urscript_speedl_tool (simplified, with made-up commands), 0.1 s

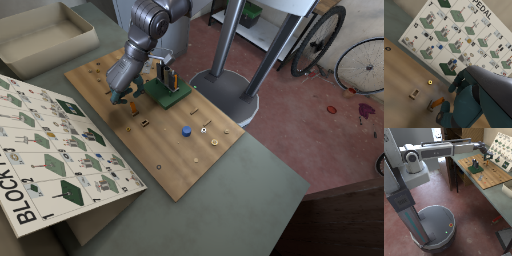R -142 439 339, 0 100 0, -71 0 -70, 7, tips 18 29 104, 18 66 105, 6 36 86, -9 32 78, -18 32 70. Base. Camera 1325, 9 86 50, 99 -11 0

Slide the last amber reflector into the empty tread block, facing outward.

speedl(in_tool([0.000, 0.000, 0.000, 0.00, 0.00, 0.00]), a=5)
rq_move(235)
set_thumb([0.000, 0.000, 0.000])
set_index([0.000, 0.000, 0.000])
set_middle([0.000, 0.000, 0.000])
set_ring([0.000, 0.000, 0.000])
set_little([0.000, 0.000, 0.000])
set_base([0.000, 0.000, 0.00])
